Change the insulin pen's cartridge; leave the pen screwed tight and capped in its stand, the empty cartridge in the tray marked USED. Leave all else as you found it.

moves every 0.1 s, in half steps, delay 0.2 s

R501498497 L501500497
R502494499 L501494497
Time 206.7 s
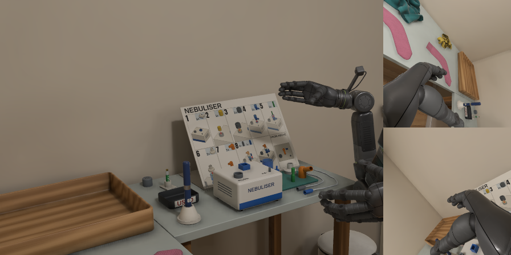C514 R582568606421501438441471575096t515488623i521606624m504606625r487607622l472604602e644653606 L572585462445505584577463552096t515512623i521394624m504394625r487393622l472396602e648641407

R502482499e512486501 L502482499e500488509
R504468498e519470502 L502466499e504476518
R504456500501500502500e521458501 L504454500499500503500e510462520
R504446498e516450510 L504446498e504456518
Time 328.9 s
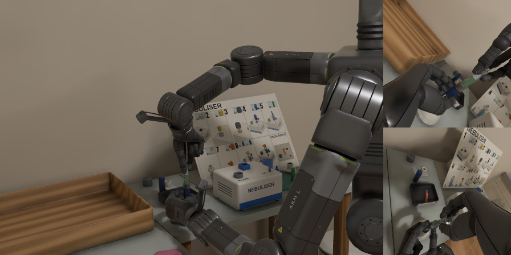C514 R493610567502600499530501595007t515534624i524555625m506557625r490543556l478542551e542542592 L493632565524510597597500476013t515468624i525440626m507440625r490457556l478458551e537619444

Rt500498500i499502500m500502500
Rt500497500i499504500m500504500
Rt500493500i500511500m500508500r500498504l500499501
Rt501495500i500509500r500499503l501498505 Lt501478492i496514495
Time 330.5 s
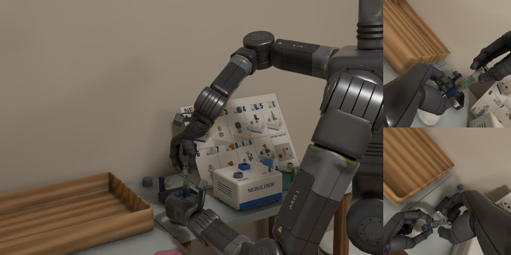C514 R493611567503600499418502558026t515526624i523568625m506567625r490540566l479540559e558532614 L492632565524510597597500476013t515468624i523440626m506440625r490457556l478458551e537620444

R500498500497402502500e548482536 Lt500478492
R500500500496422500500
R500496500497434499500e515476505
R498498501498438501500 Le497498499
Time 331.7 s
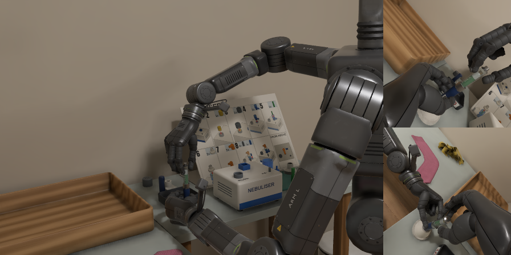C514 R493611567502600499444501417026t515526624i523568625m506567625r490540566l478539560e568544624 L492632565524510597597500476013t515468624i523440626m506440625r490457556l478458551e537619443

R501498497499392503500 Le500500500
R502500499498388501500 Le500500500
R502498499498388501500 Le500500500
R502498499500388500500 Le500500500
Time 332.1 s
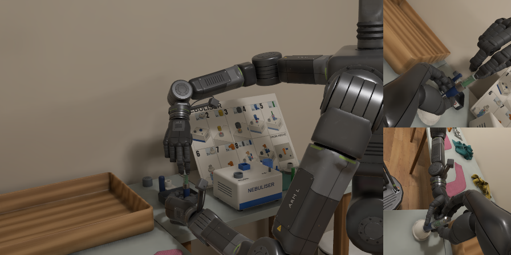C514 R493611567501600500501500400026t515526624i523568625m506567625r490540566l478539560e560550617 L492632565524510597597500476013t515468624i523440626m506440625r490457556l478458551e537619443

R502498499501386502500 Le500500500
R502498499501388502500
R501496502501412502500
R501496502503454501500 Lt499478492i499514495
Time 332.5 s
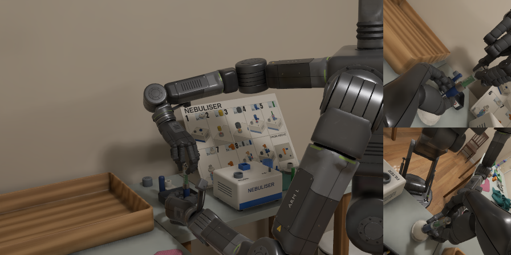C514 R493611567501600498571498430026t515526624i523568625m506567625r490540566l478539560e545551598 L492632565524510597597500476013t515468624i523440626m506440625r490457556l478458551e537619443

hold
R502500503503498501500
hold
Rt500503500i500497500m500497500
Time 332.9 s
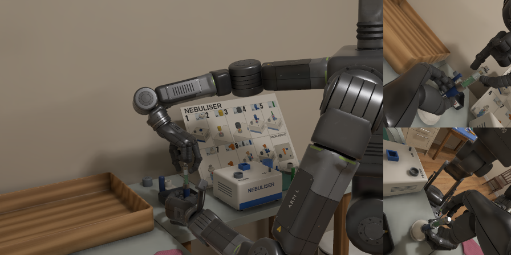C514 R493610567501600498593498463026t515526624i523568625m506567625r490540566l478539560e541551589 L492632565524510597597500476013t515468624i525440626m506440625r490457556l478458551e537619443

Rt500505500i500495500m500495500
Rt500505500i500495500m500495500
Rt500505500i500495500m500495500
Rt500505500i500495500m500495500
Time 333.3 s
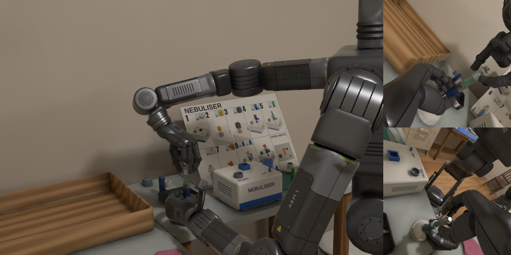C514 R493611567501600499593499463021t515529624i523565626m506565625r490540566l478539560e541551589 L492632565524510597597500476013t515468624i525440626m507440625r490457556l478458551e537619443

Rt500505500i500494500m500495500
Rt499500500i500494500m500497500
Rm500500499
Rt500508498i500498499m500497499l500500499
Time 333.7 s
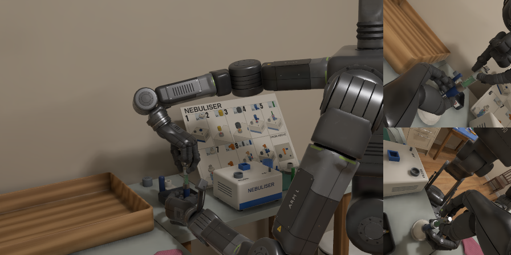C514 R493611567501600499593499463010t515534625i524558626m507559626r490540566l478539560e541551589 L492632565524510597597500476013t515468624i525440626m507440625r490457556l478458551e537619443

Rt501514496i499497498m499495498r500500497l501500497
Rm499494498
Rt501511496i499496498r500500497l501501497
Rt501510497i499495498m500494497r500500497l501501497
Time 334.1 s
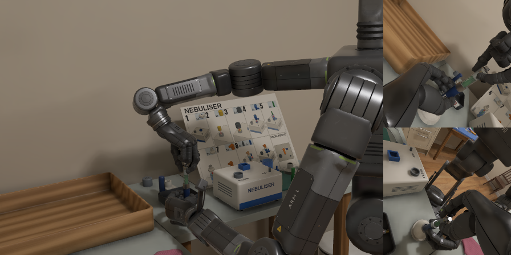C514 R493611567501600499593499463008t515535624i524557626m506559626r490540564l479539557e541551589 L492632565524510597597500476013t515468624i525441626m507440625r490457556l478458551e537619443

Rr500500497
Rt501511497r500500497l500500498
Rr500500497l500500498
R502496499500506500500t501512496l500500498
R502498499500542500500i499495498m500494497r500501498l500501498
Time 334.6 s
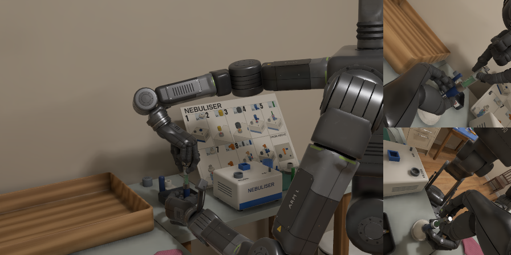C514 R493611567501600499593499463007t515535624i524557625m506558625r491540560l479540554e541551589 L492632565524510597597500476013t515468624i525441626m507440625r490457556l478458551e537619443

R503498501502582499500m500493497
R502498503502606499500t501512496i499494498r499501498e548504590
R502498503500612500500t501513496r499501499l500501499
R503498501500614500500t501514495m499492497e575496602
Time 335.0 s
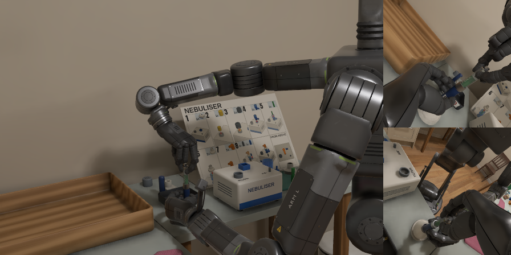C514 R493611567501600499579499439007t515536624i524557625m506559625r491541558l479540552e544552595 L492632565524510597597500476013t515468624i525441626m507440625r490457556l478458551e537619443

R503498501499614498500r500502499
R502498499499612498500i498494498e578484581
R502498499500610500500
R502496499500600500500
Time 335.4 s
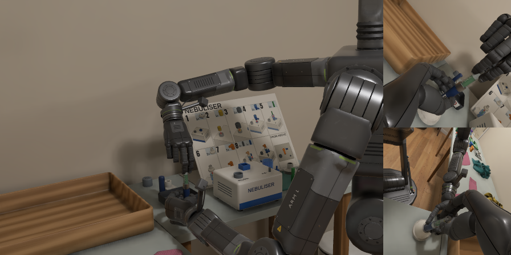C514 R493611567502600500513499401007t516536624i524557625m506559625r490542556l478541551e557552614 L492632565524510597597500476013t515468624i525440626m507440625r490457556l478458551e537619443

R501496497500588500500e539446530
R499498498500578500500
R499498498500568500500e509426499
R499498498500558500500
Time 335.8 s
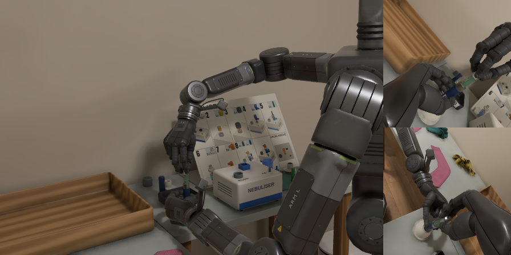C514 R493611567502600499446500416007t516536624i523557625m506558625r490543556l478541551e569545624 L492632565524510597597500476013t515468624i525440626m507440625r490457556l478458551e537619443

R499496498500552500500
R502498499500552500500e486436473
R502498499500554500500
R502498499501556497500
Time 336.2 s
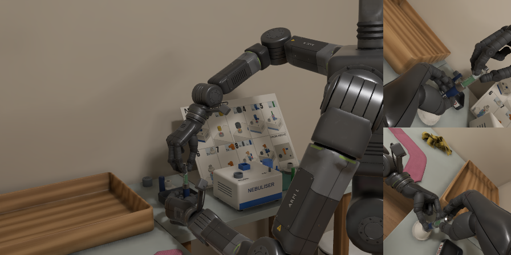C514 R493611567501600498414500449007t516536624i523557625m506558625r490543556l478541551e569527622 L492632565524510597597500476013t515468624i525440626m507440625r490457556l478458551e537619443

R500498500501558497500
R498498501500562500500
R500498500500580500500e471512480
R499498498502598499500
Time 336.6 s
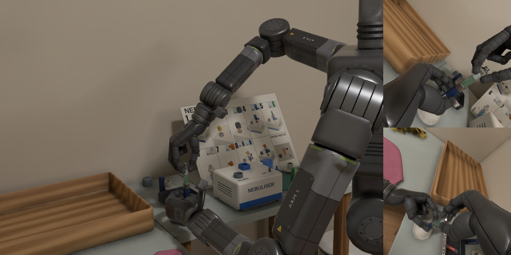C514 R494611567502600498401502486007t516536624i523557625m506558625r490543556l478541551e567527620 L492632565524510597597500476013t515468624i525440626m507440625r490457556l478458551e537619444

R498496497502608499500e440502445
R499498498502612499500 Lt500478492
R500498500502612499500e434512428
R502498499502612496500
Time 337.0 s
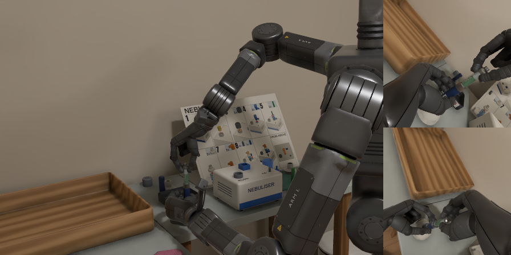C514 R493611567501600497409502542007t516535624i523557625m506558625r490543556l478541551e560528614 L492632566524510597597500476013t515468624i525440626m507440625r490457556l478458551e537619444

R502498499502612496500t500514496e445520426
R503498498501612497500
R503498498501612497500
R502498499501604497500t500511496i499495498m500494497
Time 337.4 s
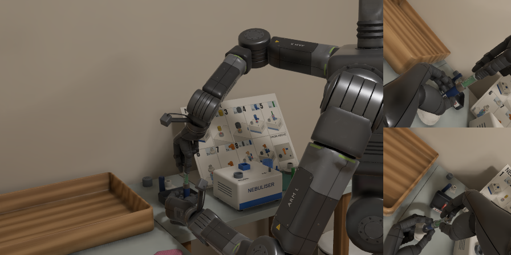C514 R493611567500600498475502597007t515535624i523556625m506558625r490543556l478541551e546533597 L492632565524510597597500476013t515468624i525440626m507440625r490457556l478458551e537618444

R503498501502568499500t500504499i500498499m500498499
R503498501t500499500i500501500m500501500
R503498501500504500500t500499500i500502500m500501500
Rt500499500i500502500m500502500
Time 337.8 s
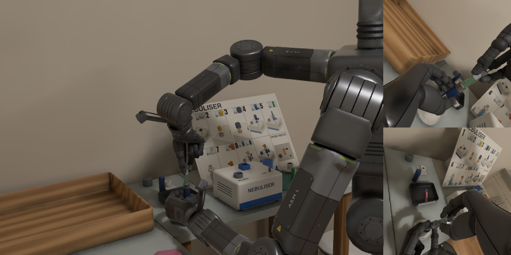C514 R493611567500600499533501594008t515534625i524557625m506559626r490543556l478541551e542539590 L492632565524510597597500476013t515468624i525441626m507440625r490457556l478458551e537618443

Rt501498500i500503500m500502500
Rt501495500i500506500m500505500r500499501l500499501
Rt500493499i500508500m500507499r500500503l501498503
Rr500499504l500498505
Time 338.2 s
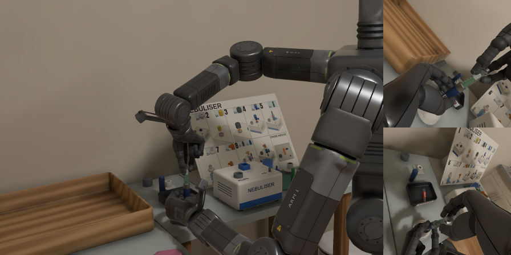C514 R493611567501600499534501594013t515532625i524559625m506561626r490543556l478541551e541539590 L493632565524510597597500476013t515468624i525441626m507440625r490457556l478458551e537618443

Rt500498500m500503500r500497504 Li496515494
R503498501500492500500r500498505e500492500
R503498501498458501500r500499505l501500502e511476517
R501498502498418501500m501500500
